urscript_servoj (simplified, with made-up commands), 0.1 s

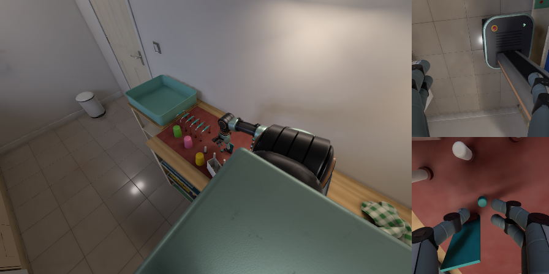R joints -12 50 84 51 -74 14, 351 -535 928, 0 -1 -100, 95 -32 0, 28, tips 0 -23 145, 12 22 146, -12 22 147. L joints -50 14 133 12 -85 90, 146 259 948, -5 -4 -100, -16 -99 4, 126, tips 0 75 145, 12 -74 147, -12 -74 147. Torso joints 926. Base. Head -50 51. Camera 100 -60 1682, 40 -48 -78, -77 -64 0
right: servoj([-0.2142, 0.8782, 1.4651, 0.8916, -1.2896, 0.2431])
right: rq_move(199)
right: set_thumb([0.000, -0.023, 0.145])
right: set_index([0.012, 0.022, 0.146])
right: set_middle([-0.012, 0.022, 0.147])
left: servoj([-0.8707, 0.2432, 2.3246, 0.2016, -1.4852, 1.5760])
left: rq_move(0)
left: set_thumb([0.000, 0.075, 0.145])
left: set_index([0.012, -0.074, 0.147])
left: set_middle([-0.012, -0.074, 0.147])
set_torso([0.926])
set_base([0.000, 0.000, 0.0000])
set_head([-0.8791, 0.8894])

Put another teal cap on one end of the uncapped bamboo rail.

right: servoj([-0.2021, 0.8552, 1.4383, 0.8727, -1.2831, 0.2229])
right: rq_move(198)
left: servoj([-0.8701, 0.2429, 2.3246, 0.2016, -1.4860, 1.5759])
set_base([0.000, 0.000, 0.0006])
set_head([-0.8780, 0.8893])
